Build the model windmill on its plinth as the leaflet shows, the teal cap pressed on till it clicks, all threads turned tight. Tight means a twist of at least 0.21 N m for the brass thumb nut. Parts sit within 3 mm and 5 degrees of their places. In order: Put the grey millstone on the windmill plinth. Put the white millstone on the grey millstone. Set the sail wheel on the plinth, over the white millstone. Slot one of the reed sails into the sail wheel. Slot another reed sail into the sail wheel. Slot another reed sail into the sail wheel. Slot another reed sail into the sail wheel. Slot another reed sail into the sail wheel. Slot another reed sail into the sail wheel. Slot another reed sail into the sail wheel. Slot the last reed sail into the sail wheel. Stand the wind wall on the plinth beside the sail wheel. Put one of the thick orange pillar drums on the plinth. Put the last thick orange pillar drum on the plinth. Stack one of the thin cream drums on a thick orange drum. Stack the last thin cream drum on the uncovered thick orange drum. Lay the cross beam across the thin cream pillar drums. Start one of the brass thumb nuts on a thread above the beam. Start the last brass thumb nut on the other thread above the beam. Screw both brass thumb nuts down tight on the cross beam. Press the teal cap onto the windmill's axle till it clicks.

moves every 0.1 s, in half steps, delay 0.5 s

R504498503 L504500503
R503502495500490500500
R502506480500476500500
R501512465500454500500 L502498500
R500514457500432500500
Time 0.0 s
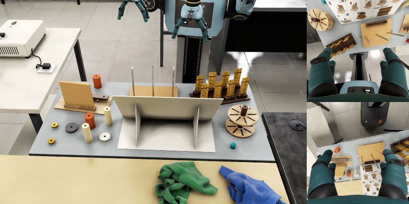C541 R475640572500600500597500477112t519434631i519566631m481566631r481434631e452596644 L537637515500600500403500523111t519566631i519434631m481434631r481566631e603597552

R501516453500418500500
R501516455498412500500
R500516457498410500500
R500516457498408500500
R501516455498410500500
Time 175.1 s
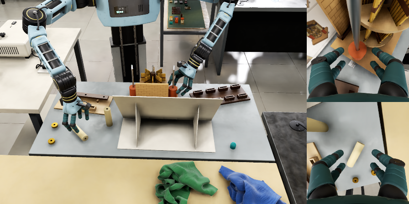C541 R416712464512599494461499408063t518460631i519539631m481540631r481460631e373623526 L527713525445578469452501588062t519539631i519461631m481460631r481540631e593626594

R482514521478520479500 L470390476547434471500
R489512512 L462392476545440478500
L463410482535456487500
L470434488524472493500
L482462496513486496500
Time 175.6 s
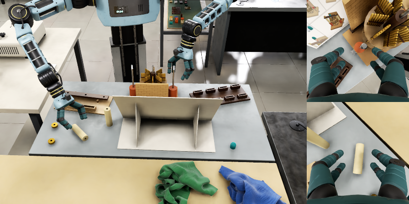C541 R411717471549572452429501429063t518460631i519540631m481540631r481460631e351629549 L528689525482595476418499557063t519540631i519460631m481460631r481540631e591615586

L492482500
hold
hold
hold
hold
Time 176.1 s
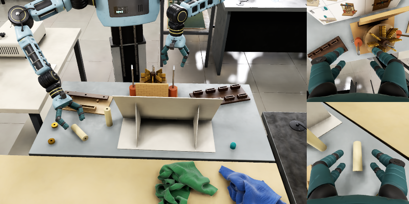C541 R408719472550566443425500434063t518460631i519540631m481540631r481460631e350632553 L522671521499600498403500526063t519540631i519460631m481460631r481540631e582606570

hold
R504498501 L505500503
hold
hold
R502498502
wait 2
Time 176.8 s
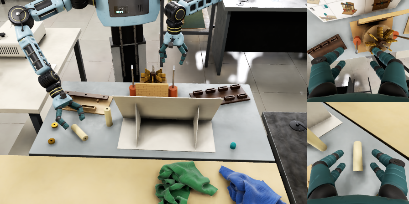C541 R409719473550566443425500434063t518460631i519540631m481540631r481460631e350632553 L521669521500600500403500524063t519540631i519460631m481460631r481540631e581605568

hold
R504518501500498500500t500512500i500488500m500488500r500512500
R504538501
R502544502500498500500t500512500i500488500m500488500r500512500
R499534504t500512500i500488500m500488500r500512500
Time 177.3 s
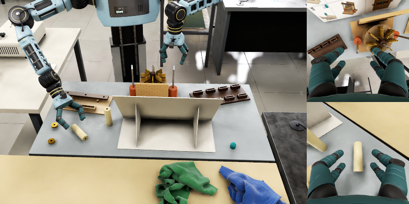C541 R409719472550566443425500434063t518460631i519540631m481540631r481460631e350632553 L521669521500600500403500524063t519540631i519460631m481460631r481540631e581605568

R498518502t500512500i500488500m500488500r500512500
R500506502t500502499i500496499m500495499r500504499
Rt500509497i500485495m500484495r500515495
Rt500504499i500495499m500494498r500505499 L502500502
Rt500512496i500484494m500481493r500518494
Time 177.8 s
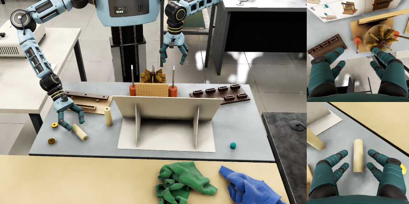C541 R410724472551566444426500433039t518472631i519528631m481528631r481472631e351640554 L521669521500600500403500524063t519540631i519460631m481460631r481540631e581605568

Rt500516494i500477489m500470486r500529487
Rt500516492i500475486m500467482r500533483
Rt500508496i500487493m500471485r500529486
Rt500490505i500514506m500499501r500503501
Ri500515506r500504501
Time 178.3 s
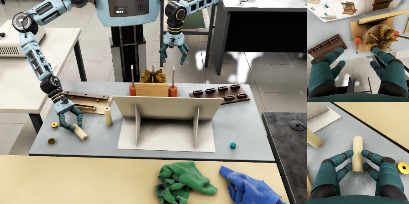C541 R409726472551566444426500433013t518485629i519514629m481519631r481479630e352641554 L521669521500600500403500524063t519540631i519460631m481460631r481540631e581605568

hold
Rm500496500r500506500
Rm500495499r500506499
Ri500500501m500494499r500507499
Rr500507498
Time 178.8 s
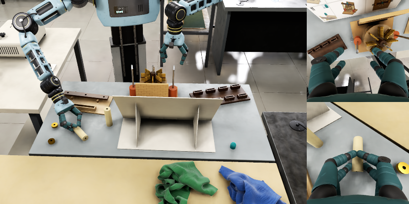C541 R409726472551566444426500433002t518489629i519507627m481519631r481479631e352641554 L521669521500600500403500524063t519540631i519460631m481460631r481540631e581605568

Rm500493498r500508498
Re503514505
R504498501m500492498r500509497e500510510
R505484503504502503500m500492497e496486499
R507468507505506505500m500491497
R512450513511512508500r500510497
R522432521518522514500m500490497r500510496
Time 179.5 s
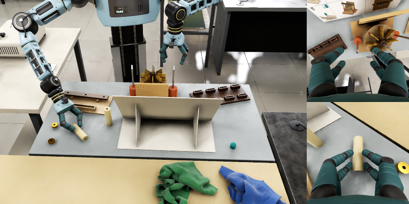C541 R409726472551566444426500433018t518483631i519517631m481520632r481480632e352641554 L521669521500600500403500524063t519540631i519460631m481460631r481540631e581605568

R533418527523532517500m500489496
R546404536530542522500r500511496
R562396549542554525500m500488496r500511496e517502467
R576392560554562525500m500488496e542524435
R580396567563566523500r500512496e567538409
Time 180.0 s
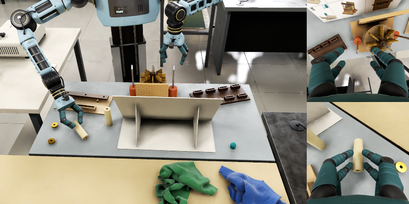C541 R411719474545572446422501437018t518483631i519517631m481520632r481481632e350637556 L521669521500600500403500524063t519540631i519460631m481460631r481540631e581605568

R582402571568566518500m500487496
R581406573569566512500r500512496
R581410573570564506500m500487495r500512495
R581414573572564498500m500487495r500513495e584490419
R581414573571564490500m500487495e562460433
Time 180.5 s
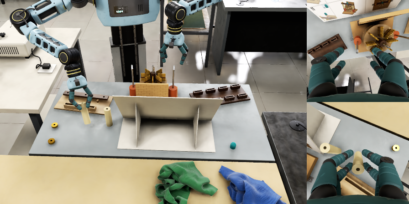C541 R423699485513591462404502473018t518483631i519517631m481520632r481481631e354638549 L521669521500600500403500524063t519540631i519460631m481460631r481540631e581605568

R581412575571566484500e540456453
R582410580566566475500m500487496
R584410582563564470500r500513496
R583410584556558466500
R581410584548552465500
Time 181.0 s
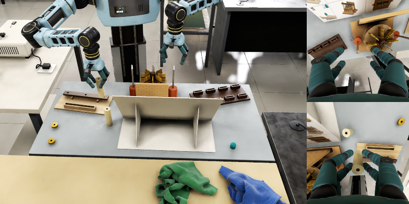C541 R440680500503600508403501523018t518483631i519517631m481518631r481482631e372640531 L522669521500600500403500524063t519540631i519460631m481460631r481540631e581605568

R573422574536540471500
R556438558527528477500r500513496
R537462538517516485500
R520488520r500512496
R508504510
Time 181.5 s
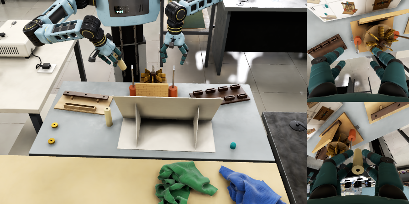C541 R459661518534585540424501565018t518483631i519517631m481517631r481483631e374638528 L522669521500600500403500524063t519540631i519460631m481460631r481540631e581605568

R501512504
R499510504r500511496
R499508504500500498500m500488495
R499506504m500487495
R500506502
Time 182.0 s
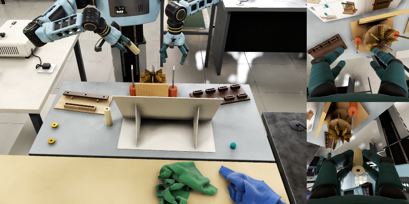C541 R467654525548576544433500574018t518483631i519517631m481517631r481484631e374639528 L522669521500600500403500524063t519540631i519460631m481460631r481540631e581605568

hold
hold
hold
Rr500514495
Rr500515495
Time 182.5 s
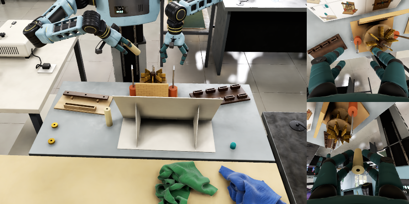C541 R467656526549575544433500574018t518483631i519517631m481518631r481482631e373640529 L522669521500600500403500524063t519540631i519460631m481460631r481540631e581605568

Rm500484494
R497498504r500516494
Rr500517494
Rm500483494
R500500502
Rm500483493r500518493
Rm500482493
Rr500519493
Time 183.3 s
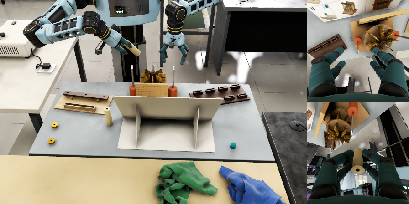C541 R467656526549575544433500574018t518483631i519517631m481519631r481480632e373640529 L522669521500600500403500524063t519540631i519460631m481460631r481540631e581605568

R500498502498500502500
R502492498490500510500r500520493
R507484495480500520500m500481493r500520492
R511478494466500536500
R514474493456500548500r500521492
R514472491449500553500m500480492r500521491e580420447
R514472491449500553500e578402455
R512476492457500542500r500522491e566404468
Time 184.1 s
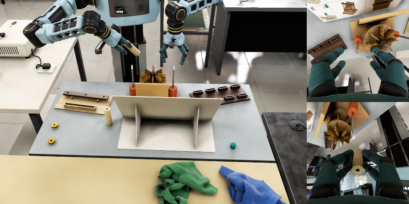C541 R467656525547577543433500574018t518483631i519517631m481519631r481481632e374639529 L522669521500600500403500524063t519540631i519460631m481460631r481540631e581605568

R507482493469502531500m500479492e548422483
R503494496482500517500r500522491e526454493
R500506500493500507500m500478491r500523490
R498512502
R498514502
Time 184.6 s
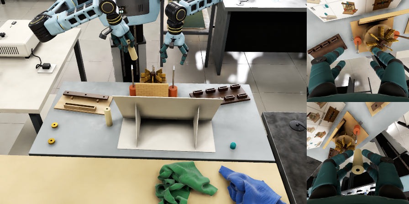C541 R469652522518597516433501574018t518483631i519517631m481519632r481481632e387626519 L522669521500600500403500524063t519540631i519460631m481460631r481540631e581605568

R498510502r500524490
R499508504m500477491
R499506504m500477490
hold
Rm500476490r500525489
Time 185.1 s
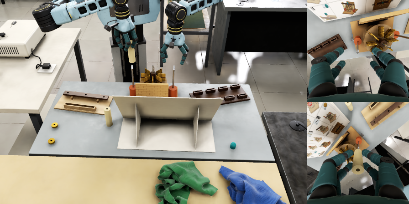C541 R470651521505600502433502574018t518483631i519517631m481519632r481481631e393616517 L522669521500600500403500524063t519539631i519460631m481460631r481540631e581605568

hold
hold
R500504502499500504500m500475489r500526489e504492499
R500510502496500507500e511486498
R500514502496500507500r500526488e506480499
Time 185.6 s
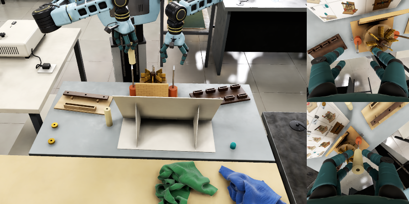C541 R470653521505600502433502574018t518483631i519517631m481519632r481481631e393617517 L522669521500600500403500524063t519540631i519460631m481460631r481540631e581605568

R498514502r500527488e502488500
R498516502m500474488e496494501
R498522502
R498526502m500473488
R498530502r500528488
R500532502m500473487r500528487
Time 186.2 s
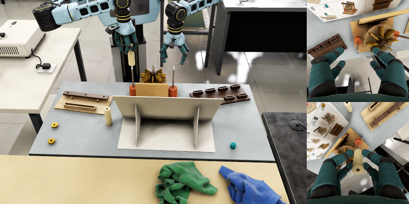C541 R470655521501600500433501574018t518483631i519517631m481519632r481481631e394615517 L522669521500600500403500524063t519540631i519460631m481460631r481540631e581605568

R500536502
R499552504m500472487
R499572504r500529487
R497590504r500529487
R498594502m500471486r500529486
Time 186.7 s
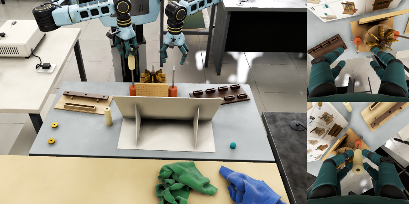C541 R469660521501600500433501574018t518483631i519517631m481519632r481481632e393616517 L522669521500600500403500524063t519540631i519460631m481460631r481540631e581605568

R498584502
R498570502r500530486
R499552504
R499536504m500470485r500530485
R500520502
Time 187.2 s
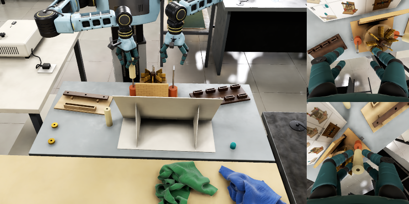C541 R470675521501600500433500574018t518483631i519517631m481519632r481481632e393622517 L522669521500600500403500524063t519540631i519460631m481460631r481540631e581605568

R498508502
Rm500469485r500531485
hold
Rm500469484r500531484
hold
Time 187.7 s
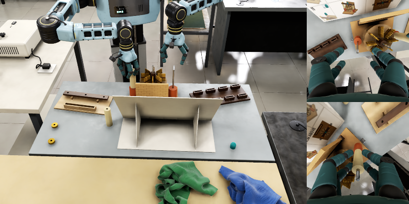C541 R470688521501600500433500574018t518483631i519517631m481519632r481481632e393628518 L522669521500600500403500524063t519540631i519460631m481460631r481540631e581605568

Rt500489499i500512499m500479488r500520488 L509500498t500490500i500511500m500511500r500489500
Rt500477500i500523500m500492493r500508493 L527500487t500494499i500510499m500510499r500490499
R500496502m500496494r500504494 L556500473t500497500i500504500m500504500r500496500
R500492502m500500497r500501497 L588498456t500498500i500502500m500502500r500498500
R500482502m500503499r500497499 L613498443t500489498i500515497m500514497r500486497
R500470502m500506500r500494500 L629498436t500496500i500503500m500503500r500497500
R495460493m500509501r500491501 L631498435t500492499i500512498m500512498r500488498
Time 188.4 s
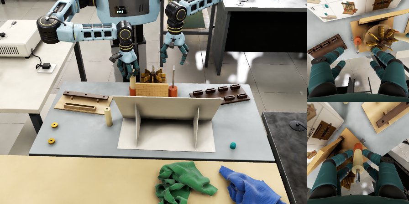C541 R469689521501600500433501574022t518480631i519519631m481519631r481481631e393629518 L522669521500600500403500524059t519538631i519462631m481462631r481538631e581605568

R486456479m500514503r500486503 L629500436t500502501i500495501m500496501r500504501
R471464451502504498500m500514503r500486503 L611498445m500496501r500504501
R455478420505514497500m500511502r500489502 L584498458i500494501
R443498397508530489500 L552498474
R438518390512552482500
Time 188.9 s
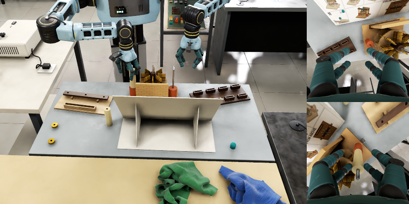C541 R469685521501600500433501574063t518460631i519539631m481524628r481476628e392627517 L544669509499600500403499524036t519527630i519475630m481474630r481526630e585608574

R440538394513568474500
R442554403512576470500
R448568414508576469500
R456580426506572471500 L500498502
R465578442503560476500
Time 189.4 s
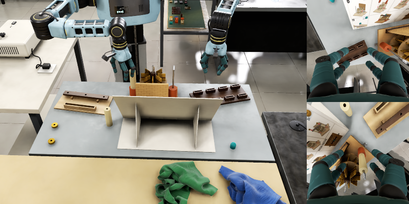C541 R464680509503600503438500579063t518460631i519539631m481539631r481461631e386625519 L563669500499600501403499524040t519528631i519472631m481472631r481528631e585610573

R475566460499542484500
R486546479498524489500
R493530493
hold
R500506502
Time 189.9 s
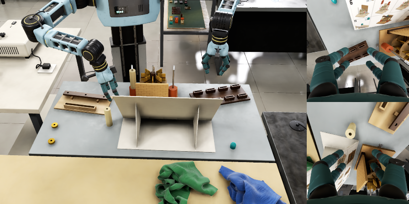C541 R453692488526596504486499599063t518460631i519540631m481540631r481460631e374632527 L564669499500600500403500524040t519528631i519471631m481471631r481529631e585610573

hold
hold
hold
hold
hold
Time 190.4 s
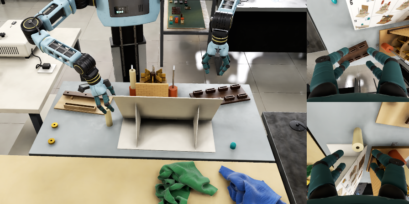C541 R449702482534594499505499600063t518460631i519540631m481540631r481460631e371636529 L564669499500600500403500524040t519528631i519471631m481471631r481529631e585610573

L497498504
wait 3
R500522502t500505499i500494499m500494500r500506500e507504497
R500540502t500512499i500488499m500488500r500512500e511510496
R500544502t500512500i500488500m500488500r500512500e511512496
R500534502t500512500i500488500m500488500r500512500
Rt500511500i500488500m500488500r500512500
Rt500506500i500495500m500494500r500506500
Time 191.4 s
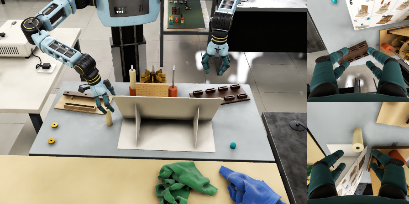C541 R450702482534594499505500600063t518460631i519539631m481540631r481460631e371636529 L564669499500600500403500524040t519528631i519471631m481471631r481529631e585610573

Rt500506499i500490498m500490498r500510498
Rt500514495i500478492m500479492r500521492
Rt500521491i500467484m500469485r500531485
Rt500522491i500468484m500474486r500526486
Rt501523490i500467482m500482490r500518490
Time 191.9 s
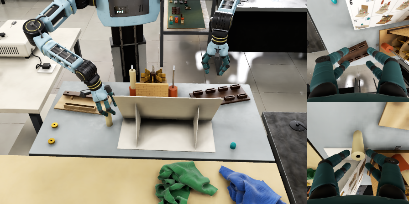C541 R450709482534594499505500600029t518478631i519523631m481523631r481477631e373638529 L564669499500600500403500524040t519528631i519471631m481471631r481529631e585610573

Rt501522491i500467483m500483491r500517491
Ri500468483m500484491r500516491
Rt500521491i500469484m500485491r500515491
Rt500520492i500469485m500486492r500514492
Ri500470486
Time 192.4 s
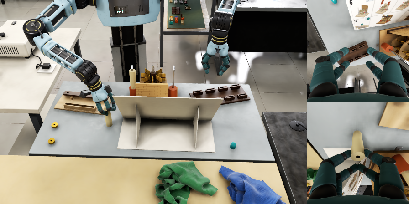C541 R450709482534594499505500600022t518481630i519519630m481505625r481495625e373638529 L564669499500600500403500524040t519528631i519471631m481471631r481529631e585610573

Rt500519493m500487493r500513493
Ri500471486
R500488502
R502466502t500518493i500472487m500488494r500512494
R511434504m500489494r500511494
R525400509t500517494i501473488m500490495r500510495
R546378513t499516494i501474489
R565370519i501474489 L500498502
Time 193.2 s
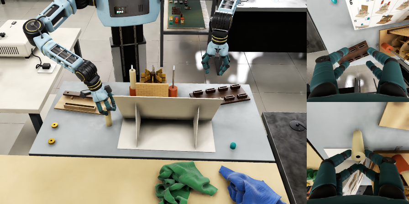C541 R450709482534594499505500600022t519481630i519519631m481506626r481495626e373638529 L564669499500600500403500524040t519528631i519471631m481471631r481529631e585610573

R585374525500500500500i501475489m500491495r500509495
R598384530i501475489
R609394536t501515495i501475490m500491496r500509496
R616404542
R621412547e597460462
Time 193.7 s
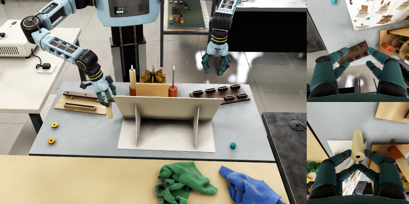C541 R453695483534594498505500600022t519481630i519519631m481506626r481494626e372633528 L564669499500600500403500524040t519528631i519471631m481471631r481529631e585610573

R624420551i501476490m500492496r500508496e604456468
R625430558t500515495i501477490m500493496r500507496 Le497494495
R626438564t500514496i501478491m500494497r500506497
R629444569i501479491
R628452573t500513495i501479491m500495497r500505497
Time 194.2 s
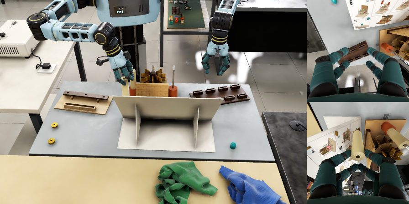C541 R475670489534594498506500600022t519481630i519519631m481506626r481494626e385626520 L564669499500600500403500524040t519528631i519471631m481471631r481529631e585610573

R625460576t500513496i501481493m500496498r500504498
R619466579t500512496i501482493m500497498r500503498
R602474571i501482493m500497499r500503499
R576482558t500511496i501482493
R545492538i501482493
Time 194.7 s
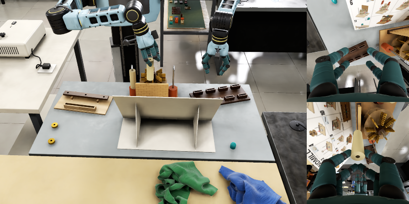C541 R502655501534594498505500600022t519481631i519519631m481506627r481494627e409616515 L564669499500600500403500524040t519528631i519471631m481471631r481529631e585609573

R521504518i502482493
R505512507i502483493
R498514502i502483494
R496512501i502483494
R498508502i502482493
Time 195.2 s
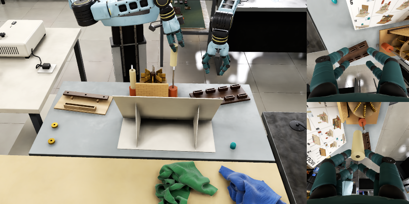C541 R528648517533594498505500600023t519481631i519519631m481507627r481494627e435610520 L564669499500600500403500524040t519528631i519471631m481471631r481529631e585609573

R498506502i502482493
R498504502i502482493
Ri502482493
Ri502482493
Ri502482493
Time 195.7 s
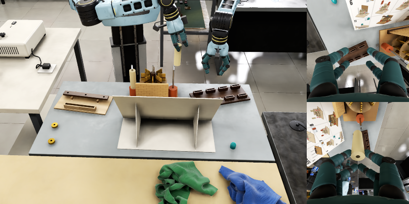C541 R530650518534594498505500600023t519481631i519520631m481507627r481494627e435611520 L564669499500600500403500524040t519528631i519471631m481471631r481529631e585609573

Ri502482493
Ri502482493
Ri502482493
Ri502482493
Ri502482493
R495500503i503482493
R493500503i503482493
Ri503482493
R496498501i503482493
Ri503482493
Ri503482493
